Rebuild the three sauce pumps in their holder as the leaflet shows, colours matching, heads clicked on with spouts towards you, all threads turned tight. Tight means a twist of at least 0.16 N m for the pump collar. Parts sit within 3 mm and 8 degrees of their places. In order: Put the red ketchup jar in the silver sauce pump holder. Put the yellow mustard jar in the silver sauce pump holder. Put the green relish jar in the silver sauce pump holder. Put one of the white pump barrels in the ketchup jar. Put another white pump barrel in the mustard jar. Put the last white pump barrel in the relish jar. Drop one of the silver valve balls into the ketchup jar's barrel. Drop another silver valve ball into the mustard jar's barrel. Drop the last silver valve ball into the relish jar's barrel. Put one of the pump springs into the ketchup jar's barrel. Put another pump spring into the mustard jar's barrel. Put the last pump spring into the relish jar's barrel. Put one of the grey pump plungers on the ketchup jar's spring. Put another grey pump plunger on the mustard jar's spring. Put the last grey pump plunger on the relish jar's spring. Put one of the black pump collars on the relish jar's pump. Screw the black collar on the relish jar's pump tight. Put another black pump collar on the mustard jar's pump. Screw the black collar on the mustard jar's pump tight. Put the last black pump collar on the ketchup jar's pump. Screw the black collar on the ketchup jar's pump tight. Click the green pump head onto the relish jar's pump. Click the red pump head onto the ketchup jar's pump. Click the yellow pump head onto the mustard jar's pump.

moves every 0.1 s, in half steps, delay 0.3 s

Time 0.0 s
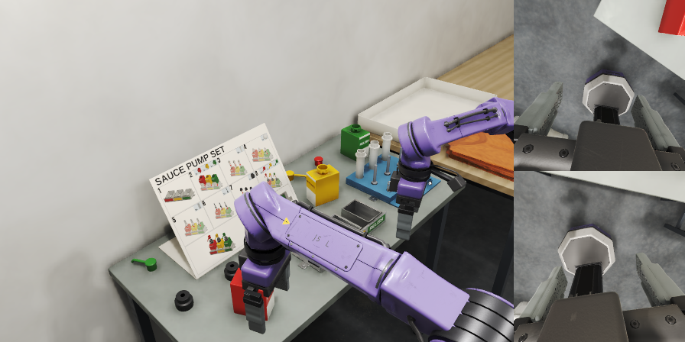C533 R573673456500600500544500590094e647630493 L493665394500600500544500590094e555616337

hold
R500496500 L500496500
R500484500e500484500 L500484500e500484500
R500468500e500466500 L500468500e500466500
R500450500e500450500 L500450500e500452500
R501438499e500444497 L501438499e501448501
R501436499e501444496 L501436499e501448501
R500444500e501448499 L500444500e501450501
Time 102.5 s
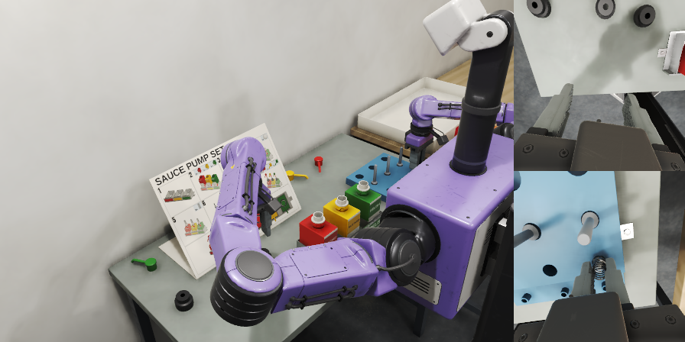C533 R620719585500600500574500567018e690658538 L484678456500600500588500548068e486626372

R434420436
R423430424
R417442418
R415448416
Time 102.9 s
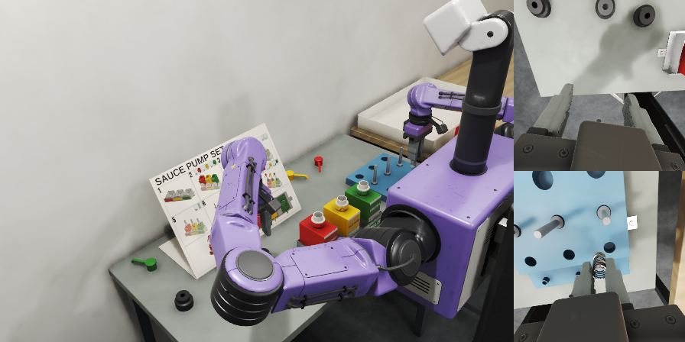C533 R613705579500600501574500567018e688655540 L484677456500600500588500548068e486626372

R415450416
R413452414
R413452414
R413454414
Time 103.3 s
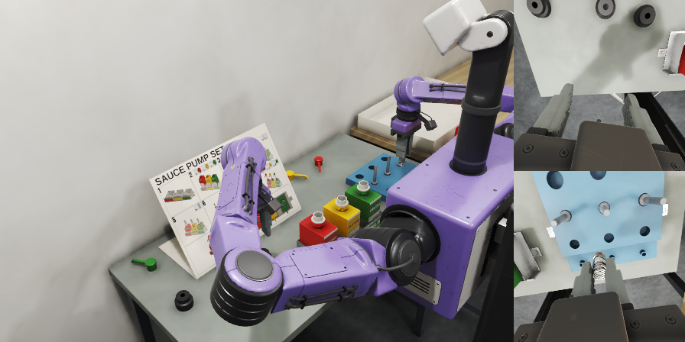C533 R600696567500600501574499567018e683648546 L484678456500600500588500548068e486626372

R412456413
R411460410e403420521
R410470409e393428515
R410482412e393438509
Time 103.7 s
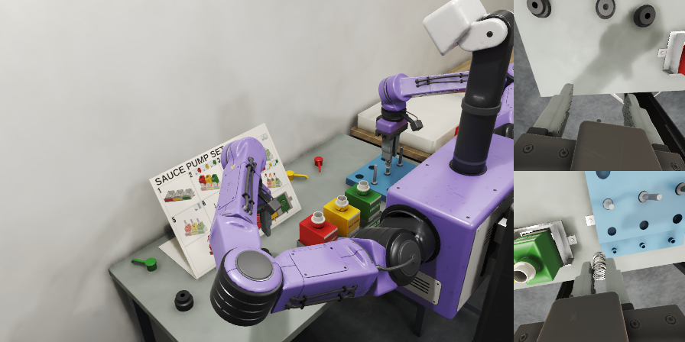C533 R585687552500600501574499567018e671634553 L484678456500600500588500548068e486626372

R422494425e404452503
R442502442
R466504467
hold
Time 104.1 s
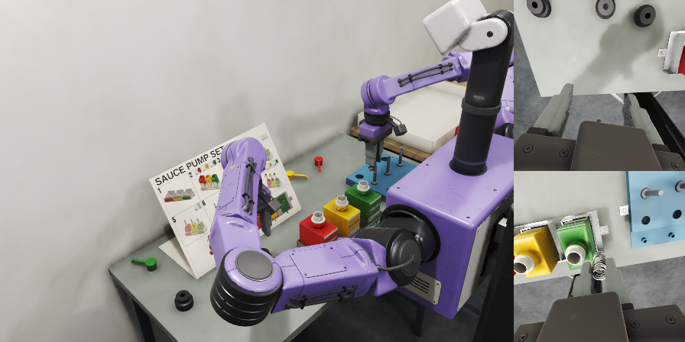C533 R568682535501600501574499567018e648618556 L484678455500600500588500548068e486626372

hold
R500502500
hold
R500502500
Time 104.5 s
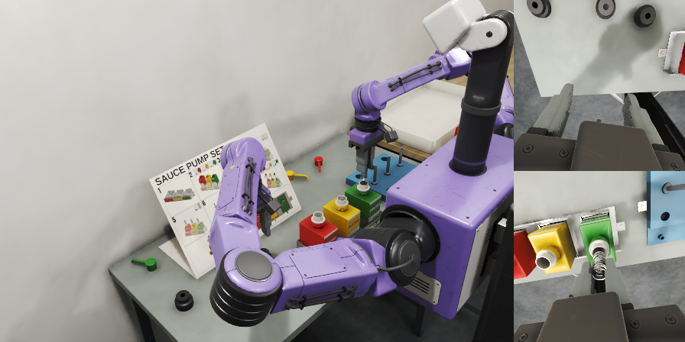C533 R564683530500600500574500567018e643616556 L484678455500600500588500548068e486626372

R500508500
R503516500
R503526500
R500530500
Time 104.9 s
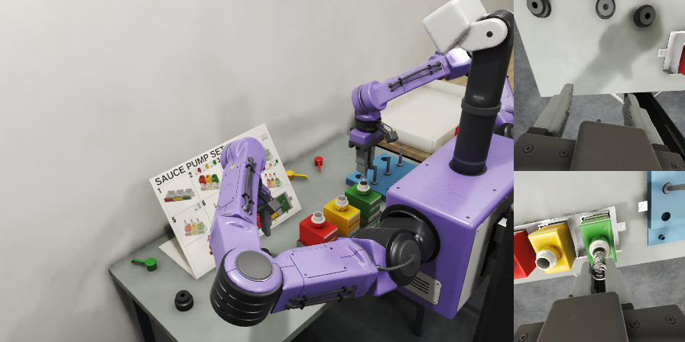C533 R563683530500600500574500567018e643616556 L484678455500600500588500548068e486626372

R500534500
R500534500
R500534500
R500530500e493516507
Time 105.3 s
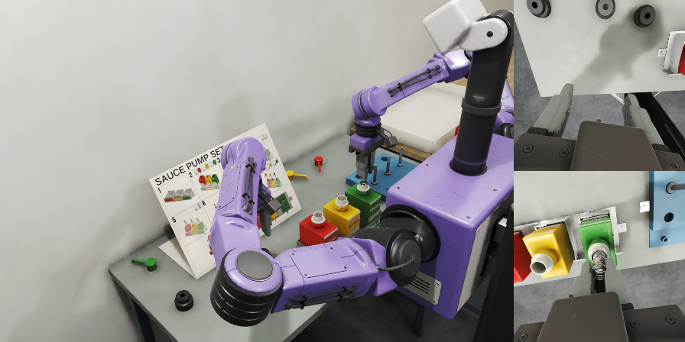C533 R564688530500600500574500567018e642617556 L484678456500600500588500548068e486626372

Re495514506
R500508500
R500502500
hold
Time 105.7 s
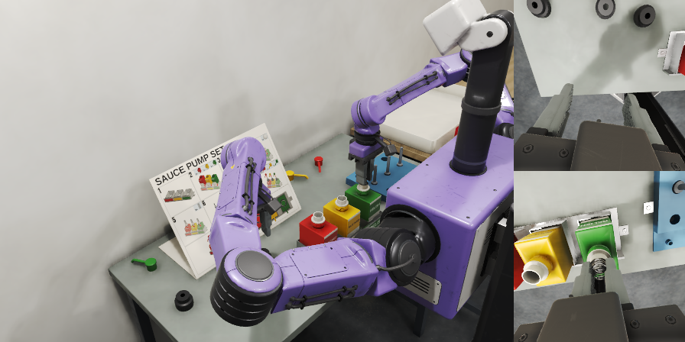C533 R564694530500600500574500567018e641619557 L484678455500600500588500548068e486626372

hold
R500500500500500500510
R500500500500500500509
R501496501
R506480511
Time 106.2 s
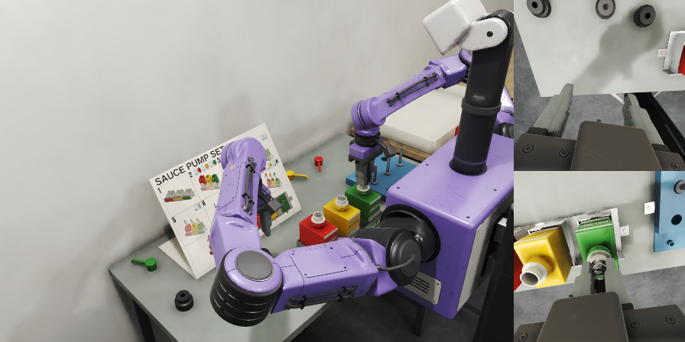C533 R564694530500600500574500567018e641620558 L484678455500600500588500548068e486626372

R511466526
R524466554
R537480581
R545498599e569540500
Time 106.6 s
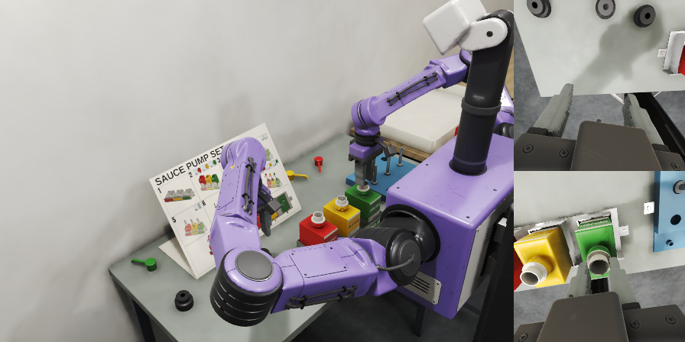C533 R564692531500600500574500567027e643620557 L484678455500600500588500548068e486626372

R548512605e565546499
R548524605e558548498
R547532601e549542496
R544544595e541540496
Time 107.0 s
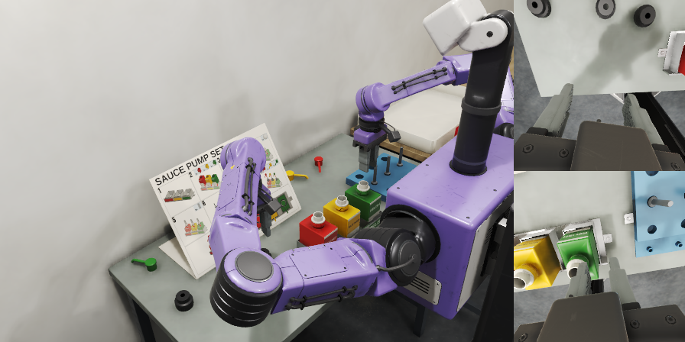C533 R570689545499600500574501567027e655625557 L484678455500600500588500548068e486626372

R540552587e530536497
R532552569e520532499
R522544547501500499500
R511528523
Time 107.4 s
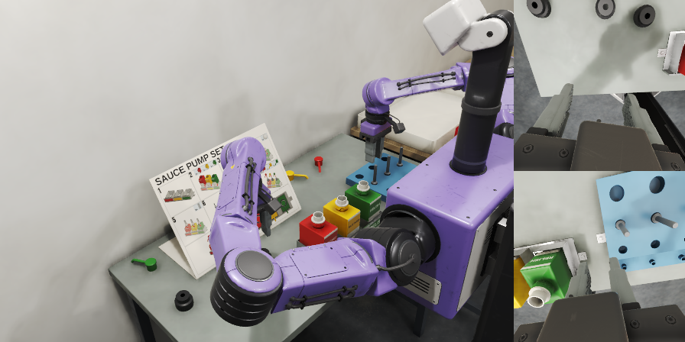C533 R578694561499600499574501567027e661631557 L484677455500600500588500548068e486626372

hold
hold
R500500500
hold
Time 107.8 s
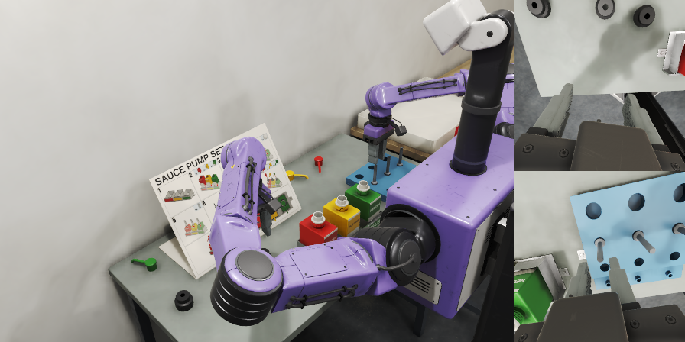C533 R582702571500600500574500567027e664635556 L484677456500600500588500548068e486626372

R499504501
R499522501
R500542500
R500556500
R500558500
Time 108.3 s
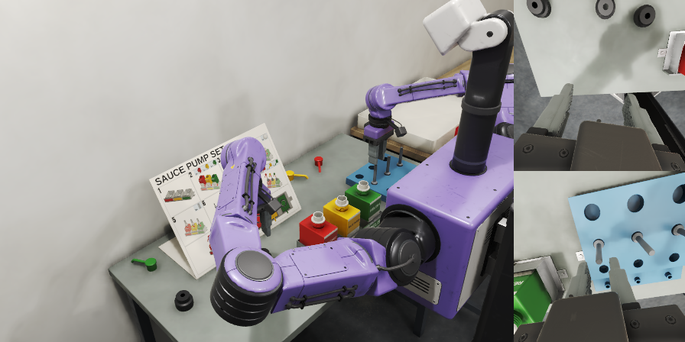C533 R582703571500600500574500567027e664636557 L484678456500600500588500548068e486626372

R500548500
R501534499
R500518500
R500508500
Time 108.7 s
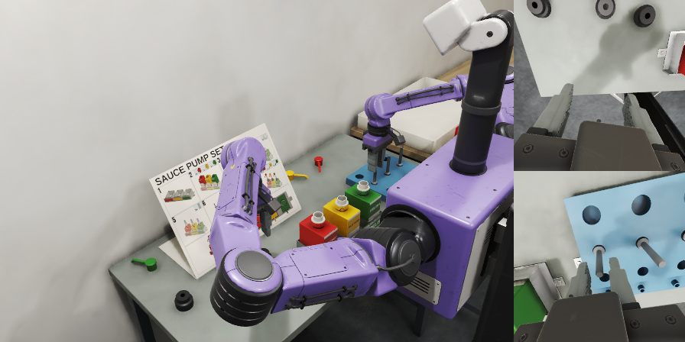C533 R582711571500600500574500567027e662637557 L484678456500600500588500548068e486626372

hold
R500500500500500500480
hold
hold
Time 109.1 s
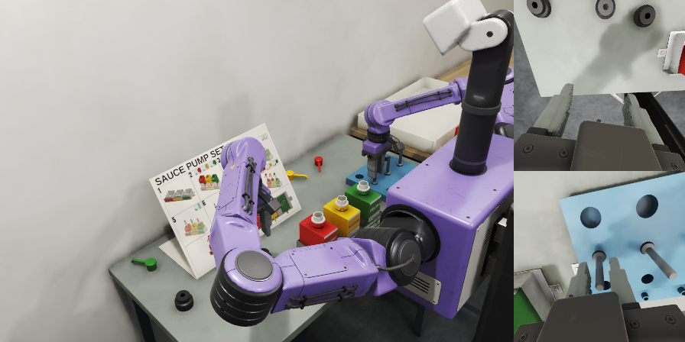C533 R582716571500600500574500567027e662638558 L484678455500600500588500548068e486626372

hold
R500494500500500500497
R500472500
R499442499
R494410492e508486494
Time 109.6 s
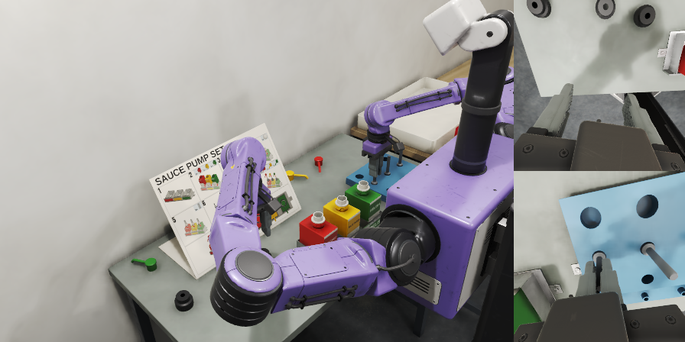C533 R582716571500600500574500567009e662638558 L484678456500600500588500548068e486626372

R486392480
R474388463
R462394447
R449410431
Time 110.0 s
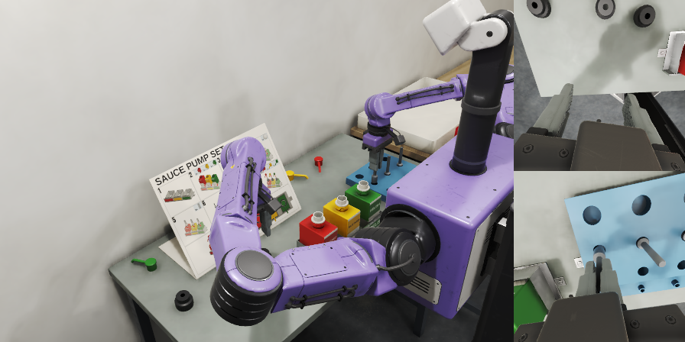C533 R582705571500600500574500567009e663635557 L484678456500600500588500548068e486626372

R440424420
R433440410e433442499
R429452405e426446498
R428464401e417448493
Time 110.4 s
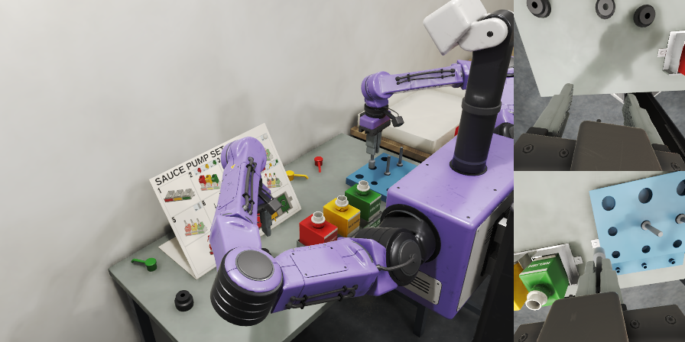C533 R575687561500600500574500567009e657625557 L484678456500600500588500548068e486626372

R426474399e414448488
R425482398e408454482
R423490397e404460478
R423498397e401466476
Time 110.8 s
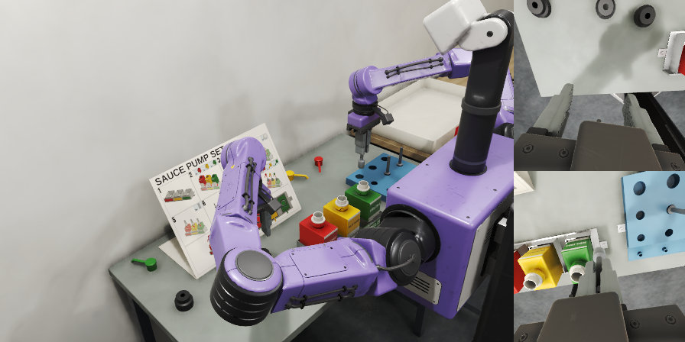C533 R564679546501600500574499567009e646618556 L484677456500600500588500548068e486626372

R422502398e399472469
R423504397e399476463
R423506397e398482458
R423506397e399488450
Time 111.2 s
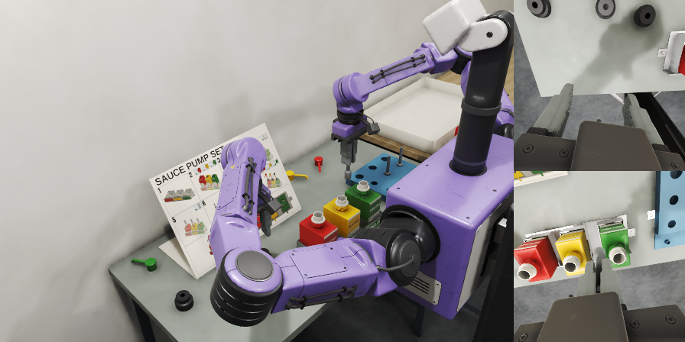C533 R549676526501600501574499567009e624608551 L484677455500600500588500548068e486626372

R425508401e405494447
R436506416e421498451
R451506435e441500461
R471504463
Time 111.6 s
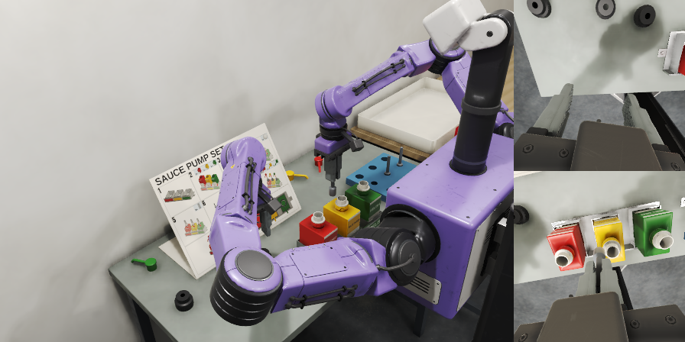C533 R537677510501600500574499567009e610606545 L484678455500600500588500548068e486626372

hold
hold
hold
hold
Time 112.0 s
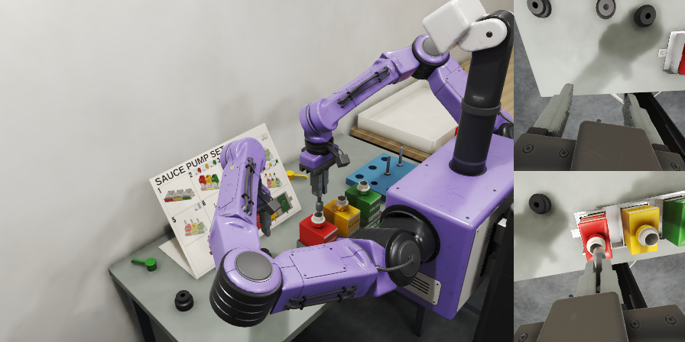C533 R527678497501600500574499567009e598605537 L484678455500600500588500548068e486626372

R500508500
R500518500
R500528500
R501534499
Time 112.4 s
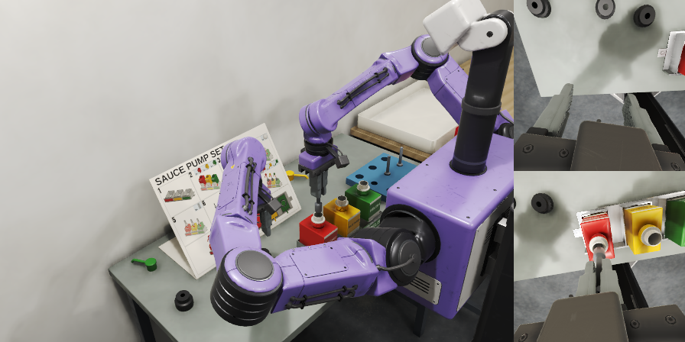C533 R527678497500600500574500567009e598605537 L484678456500600500588500548068e486626372

R501536499
R500538500e491518508
R500538500e489520509
R500538500
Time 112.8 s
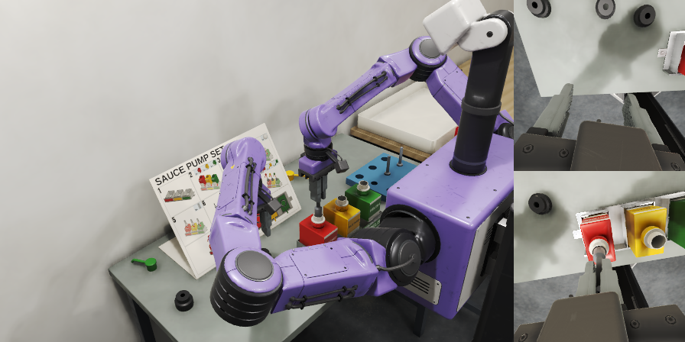C533 R527682497500600500574500567009e597607537 L484678456500600500588500548068e486626372

R500534500
R500530500
R500518500
hold
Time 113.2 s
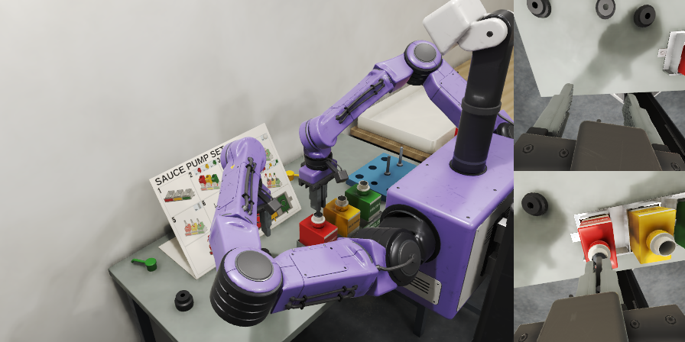C533 R527690497501600500574500567009e595610538 L484678456500600500588500548068e486626372

hold
hold
R500500500500500500511
hold
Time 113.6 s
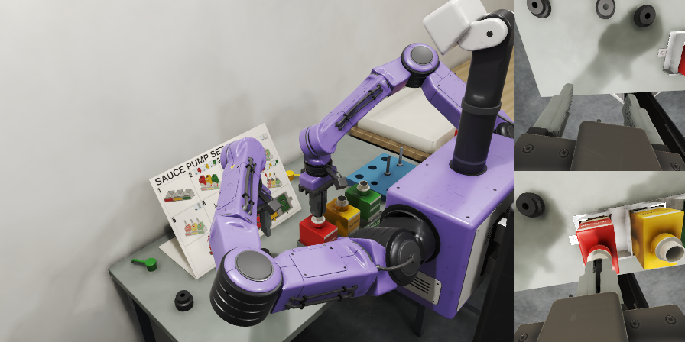C533 R527693497500600500574500567009e594611538 L484678455500600500588500548068e486626372

hold
hold
R501484501
R501456501e514484499
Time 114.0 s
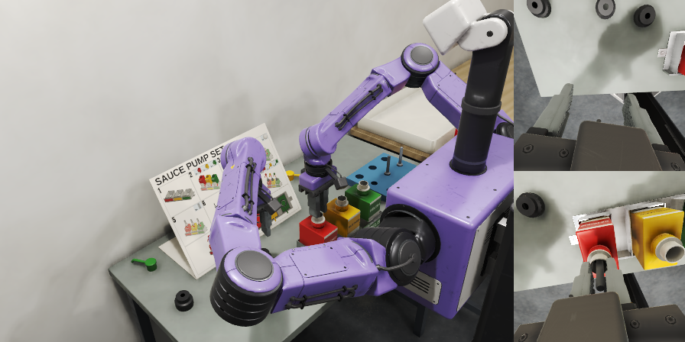C533 R527693497500600500574500567020e594611538 L484678455500600500588500548068e486626372

R503422503e525472496
R506396505e535462494
R522390517e550458501
R546402538500500500500e570464517
R570438560e590478535
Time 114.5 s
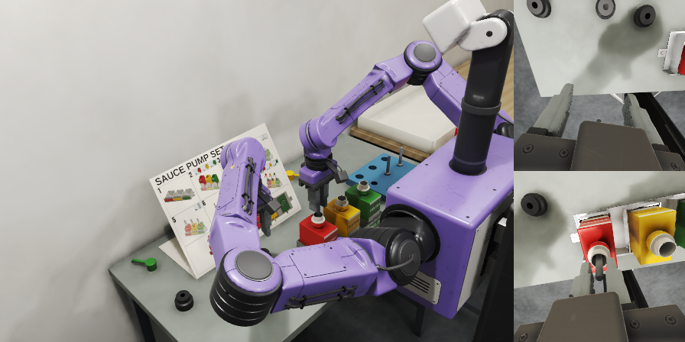C533 R527687497500600500574500567020e596609538 L484678456500600500588500548068e486626372

R586476577e602498548
R593508585500500500504e605514554
R594526590e606528555
R593534588e606536549
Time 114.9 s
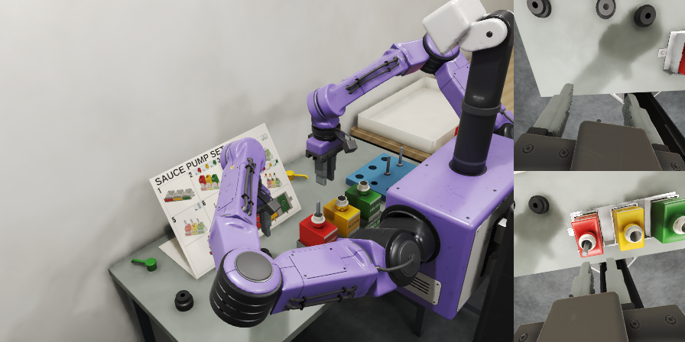C533 R535669504499600500574500567020e612602543 L484678455500600500588500548068e486627372

R590536591e607544542
R589536593e607550534
R586536596e605558527
R583536599e602560518
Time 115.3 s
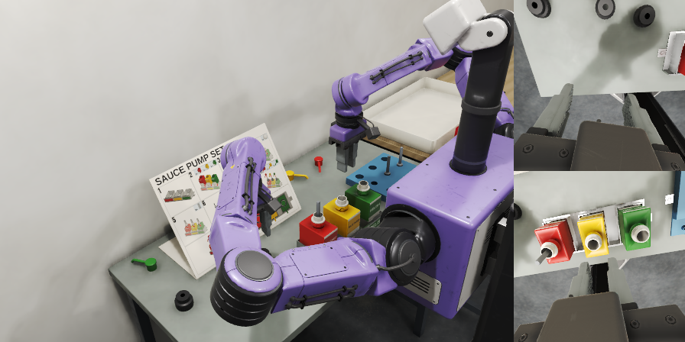C533 R550672518499600500574501567024e627606550 L484678456500600500588500548068e486626372

R579536600e597566512
R577536603
R575536605
R574536606501500499504
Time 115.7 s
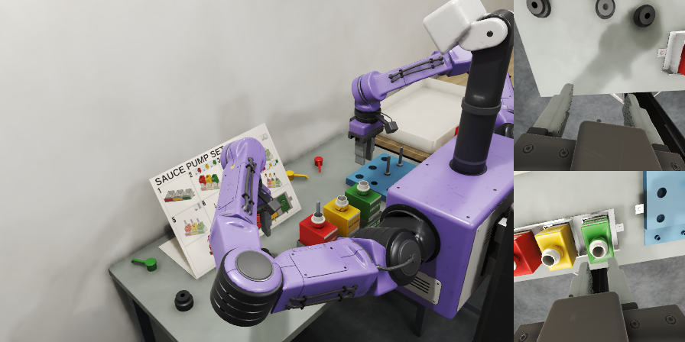C533 R567679537499600500574501567024e651619556 L484678456500600500588500548068e486626372

R571536606
R568538609
R564538611
R561544608
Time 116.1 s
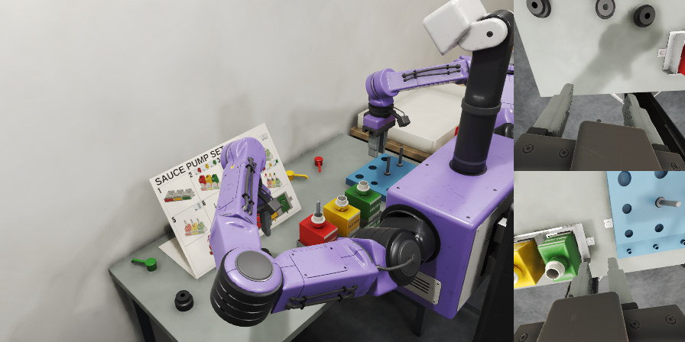C533 R580685555499600499574501567028e666630554 L484678456500600500588500548068e486627372

R558554603
R547564585
R531566555
R516554527
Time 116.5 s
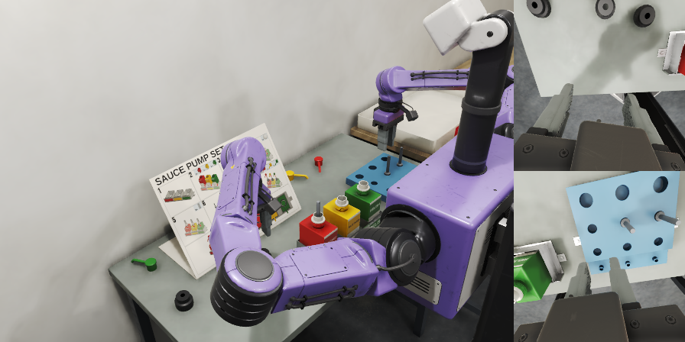C533 R589690572499600499574501567028e672636553 L484678456500600500588500548068e486626372

R505532510501500499500
hold
hold
hold
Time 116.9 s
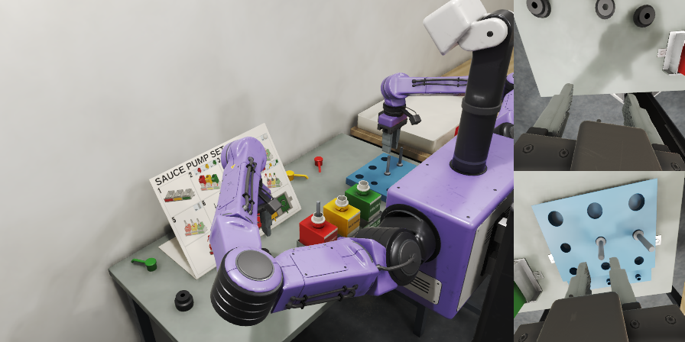C533 R596702584499600500574501567028e674640552 L484678456500600500588500548068e486626372

R501522501
R500544500e497510503
R500558500e496514504
R500558500
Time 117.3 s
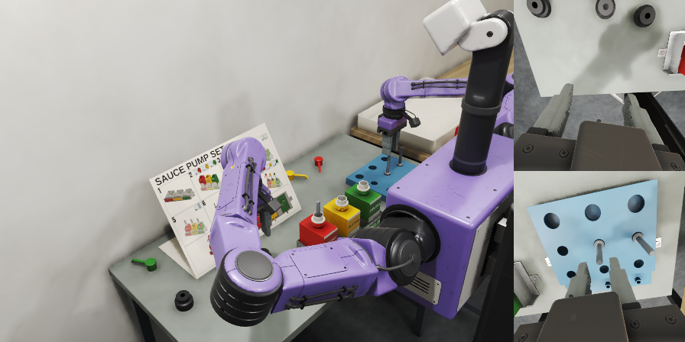C533 R596703584500600500574500567028e673640552 L484678455500600500588500548068e486626372

R500548500
R500534500
R500518500
hold
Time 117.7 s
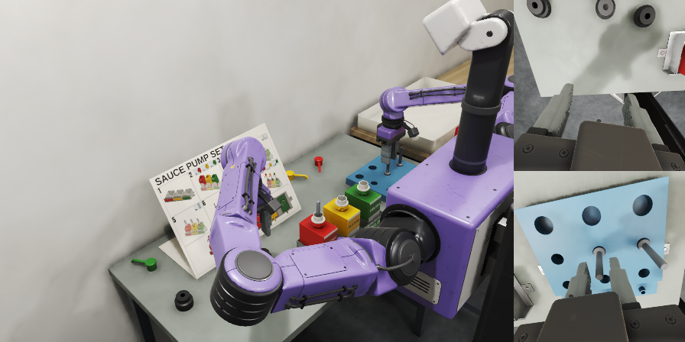C533 R596713584500600500574500567028e672642553 L484678456500600500588500548068e486626372

hold
R501500499500500500479
hold
hold
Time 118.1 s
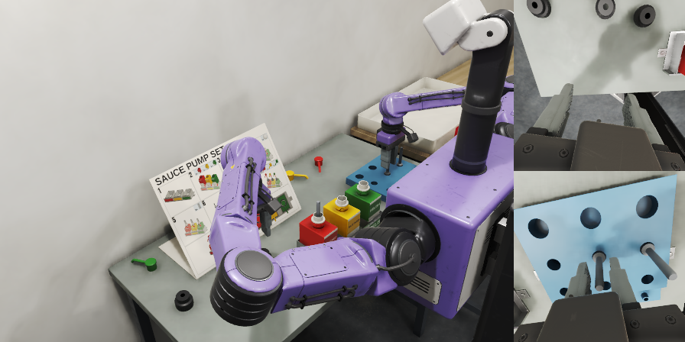C533 R596716584500600500574500567028e672642553 L484678456500600500588500548068e486626372

hold
R500496500
R499472499500500500497
R496444496
R483420477
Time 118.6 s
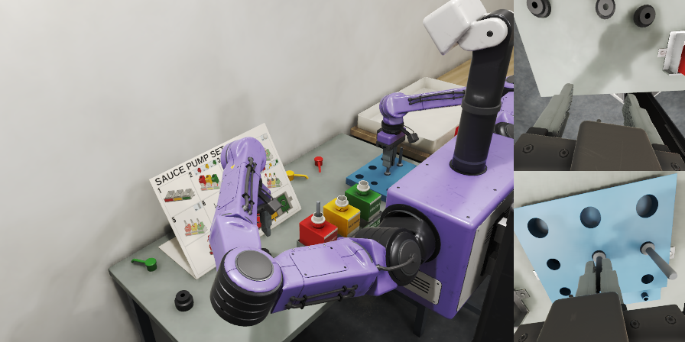C533 R596716584500600500574500567009e672642553 L484678456500600500588500548068e486626372

R466412454
R451416432
R443424420
R438432413
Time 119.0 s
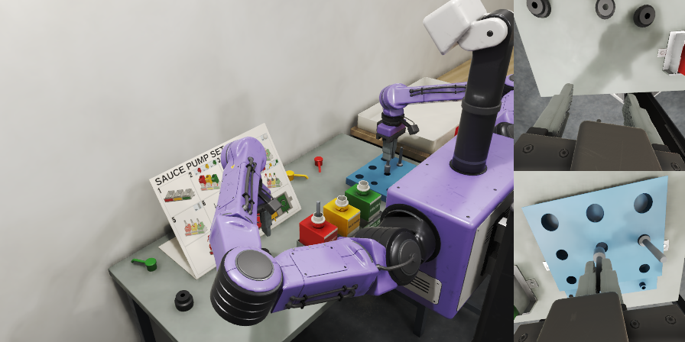C533 R594704580500600500574500567009e673640553 L484677456500600500588500548068e486626372

R435438410e453456514
R434442409
R434444406
R432446405
